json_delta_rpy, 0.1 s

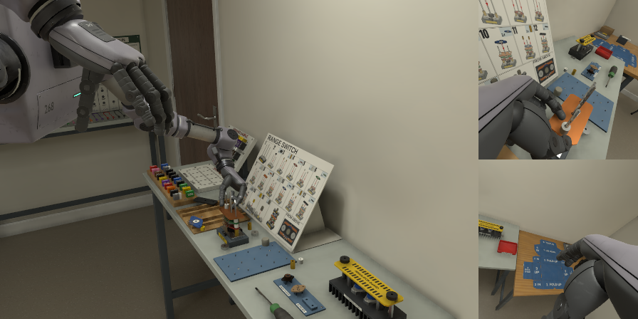R 325 -310 599, 0 0 -100, 100 0 0, 96, tips 15 -12 123, 26 105 124, 5 106 125, -16 106 122, -40 102 103. L 335 492 100, -27 -71 -65, -96 19 20, 12, tips 15 -27 124, 22 -65 125, 5 -44 71, -11 -40 64, -27 -38 57. Base. Camera 554 -887 752, -12 94 -33, 99 11 -4

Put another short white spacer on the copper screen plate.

{"left": {"grip": 0.15, "middle": {"middle_x": 0.0, "middle_y": 0.1, "middle_z": 1.2}, "ring": {"ring_x": 0.2, "ring_y": -0.1, "ring_z": 1.4}}}
